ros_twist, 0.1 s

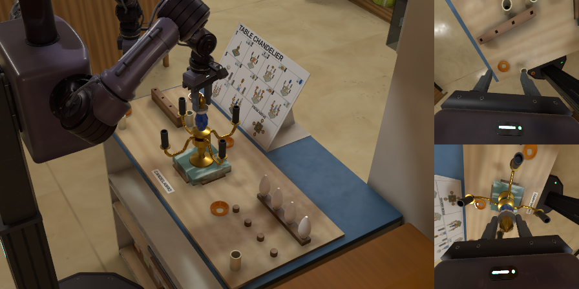R 473 -4 1060, 0 0 -100, -95 -30 0, 40. L 412 364 1008, 0 0 -100, -49 -87 0, 63. Base. Camera -199 -1228 2022, 40 67 -62, 86 -50 1

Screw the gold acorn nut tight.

right_twist: {linear: {x: 0.000, y: 0.004, z: 0.004}, angular: {x: 0.00, y: 0.01, z: 1.84}}
right_gripper: {position: 0.040}
left_twist: {linear: {x: 0.000, y: 0.000, z: 0.000}, angular: {x: 0.00, y: 0.00, z: 0.00}}
left_gripper: {position: 0.063}
cmd_vel: {linear: {x: 0.000, y: 0.000}, angular: {z: 0.00}}
